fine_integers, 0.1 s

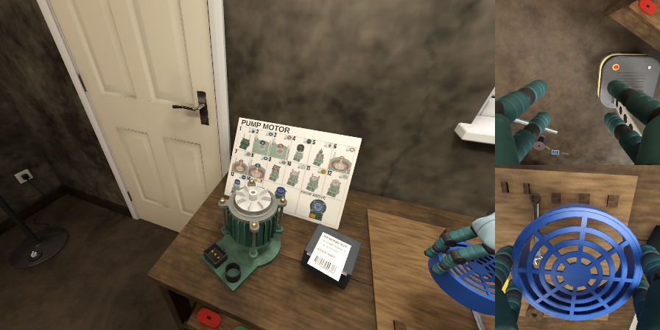R 291 -462 193, -1 -1 -100, 45 89 -2, 112, tips 19 -65 131, 19 64 131, -19 63 132, -19 -65 131. L 303 399 242, 0 0 -100, 0 -100 0, 56, tips 19 36 131, 19 -36 131, -19 -37 131, -19 36 131. Base. Head -9 35. Camera 138 -14 578, 81 -12 -57, -15 -99 0
29120,-46201,19303,-7196,-30553,235,11170,1867,-6506,13057,1857,6417,13141,-1857,6334,13174,-1857,-6458,13117,30291,39944,24161,31400,40,56,5626,1875,3605,13096,1857,-3642,13087,-1857,-3655,13085,-1857,3628,13096,0,0,0,-1494,6043

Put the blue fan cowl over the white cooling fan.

33418,-39851,20557,-7611,-30516,-48,9857,1851,-4928,13531,1957,3813,13643,-1757,3528,13676,-1757,-3676,13616,30294,39959,24142,31386,40,46,5618,1879,3619,13098,1857,-3658,13087,-1857,-3674,13085,-1857,3606,13095,3,-6,5,-1503,6043
